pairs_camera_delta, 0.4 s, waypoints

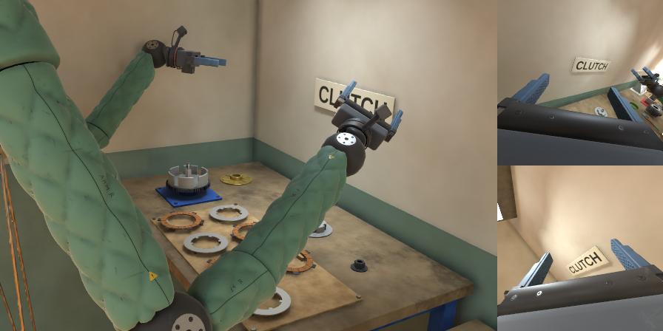R 281 -143 1146, 46 -59 66, 83 55 -9, 110. L -94 -322 1610, 98 15 -11, -15 21 -97, 110. Camera 1416, 4 -95 -31

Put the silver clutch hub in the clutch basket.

R: position x=-11 y=+105 z=+114 rotation rx=-12.4 ry=+8.5 rz=+21.1 | L: position x=+0 y=+0 z=+0 rotation rx=+0.0 ry=+0.0 rz=-0.1
